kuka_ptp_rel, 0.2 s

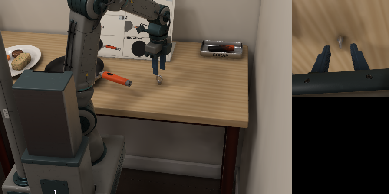R joints 68 7 35 115 -5 58 87, 382 -233 930, 0 -1 -100, 89 -46 0, 38. Torso joints 380. Base. Camera -997 -391 1723, 82 13 -55, 13 -99 -3

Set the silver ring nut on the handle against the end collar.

PTP_REL {A1 -0.70, A2 1.37, A3 -0.37, A4 1.59, A5 -1.03, A6 -2.68, A7 1.03}
